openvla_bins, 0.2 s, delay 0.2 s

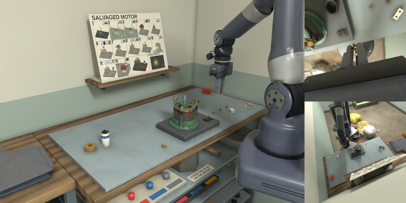R 296 -50 1113, 0 93 36, 73 -25 64, 12. Base. Camera 514, 0 -94 -35

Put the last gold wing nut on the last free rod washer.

99 120 105 128 109 121 1 128 128 128
